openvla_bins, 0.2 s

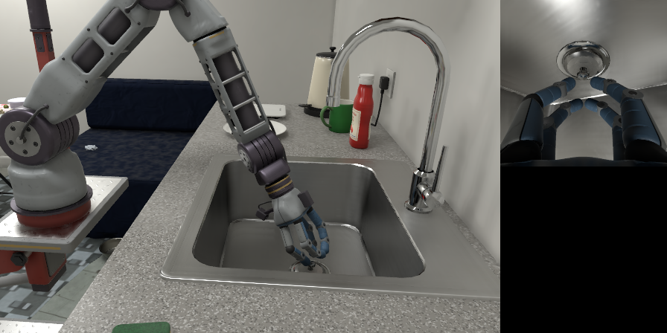R 141 187 854, 48 88 5, 50 -31 81, 21, tips 18 -19 146, 18 18 145, -18 9 143, -18 -9 143. Base. Camera 545, 2 -93 -38

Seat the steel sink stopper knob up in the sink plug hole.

117 100 124 128 128 128 84 128 122 129 128 135 129 128 138 130 128 118 130 128 128 128
